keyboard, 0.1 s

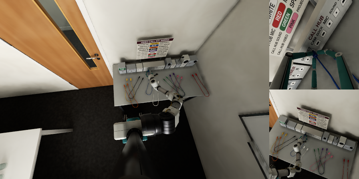R 196 1158 737, -12 45 89, 6 89 -44, 18, tips 0 -11 197, 16 9 199, -15 9 199. Base. Camera 1203, 0 93 36, 100 0 0

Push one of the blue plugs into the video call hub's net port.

> d1 f1 s2 i2 z5 thumb 0 -1 0
